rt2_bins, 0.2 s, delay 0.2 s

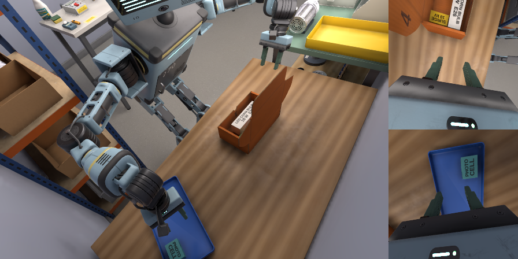R 567 -552 99, 19 -6 -98, -32 -95 -1, 53. L 518 158 167, -1 -36 -93, -100 6 -1, 50. Base. Camera 828 -565 776, -50 38 -78, 77 60 -20

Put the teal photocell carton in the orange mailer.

0 134 113 125 128 128 124 132 128 128 128 128 128 128 139 128 128 128
